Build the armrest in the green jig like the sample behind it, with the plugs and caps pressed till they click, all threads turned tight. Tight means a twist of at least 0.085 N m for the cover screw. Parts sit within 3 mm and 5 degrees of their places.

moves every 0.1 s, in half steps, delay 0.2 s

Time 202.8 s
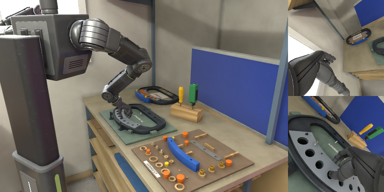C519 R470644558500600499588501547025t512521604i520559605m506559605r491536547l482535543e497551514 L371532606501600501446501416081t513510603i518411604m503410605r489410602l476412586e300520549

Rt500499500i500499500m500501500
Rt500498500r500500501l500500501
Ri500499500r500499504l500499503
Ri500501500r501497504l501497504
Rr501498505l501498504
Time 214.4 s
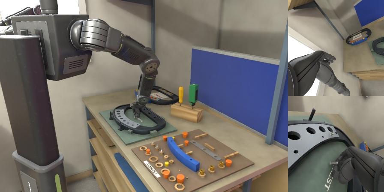C519 R487652575505600502454500589000t515533590i516543591m505537556r492535549l482534545e505549509 L371532606501600501446501416081t513510603i518411604m503410605r489410602l476412586e300520549

Rt500501500i500499500
Rt500497500i500504500m500500502r500500502l501499502
Rt500493501i499509501r500498503l500499503
Rt500492501i499510501m500500506r500499505l500500503
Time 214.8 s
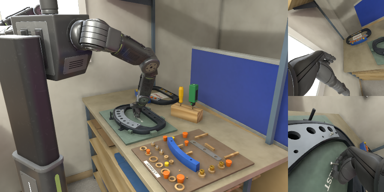C519 R487652575505600502454500589000t515533590i516543591m505537556r492535549l482534545e504549509 L371532606501600501446501416081t513510603i518411604m503410605r489410602l476412586e300520549

Ri499508501l500500502
hold
Ri499504500r500500502l501499502
Rr500500501l500500501
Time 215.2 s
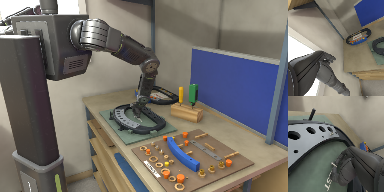C519 R487652575505600502454500589006t515526591i515552591m505536562r492534554l482534549e505549509 L371532606501600501446501416081t513510603i518411604m503410605r489410602l476412586e300520549

Rl500500501
Ri499502501
Ri499501501l500499500
hold
hold
